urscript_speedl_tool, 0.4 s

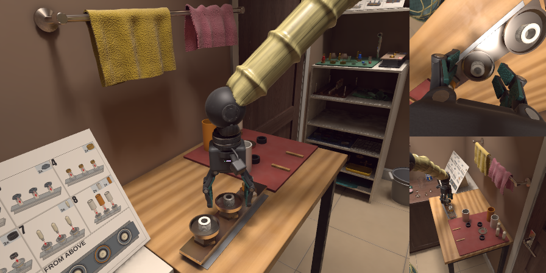R 34 408 539, 0 100 0, -100 0 4, 80. Camera 1315, -2 41 91, 100 6 0

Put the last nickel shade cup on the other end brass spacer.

speedl(in_tool([-0.023, -0.005, -0.061, 0.00, 0.00, 0.02]), a=5)
rq_move(73)
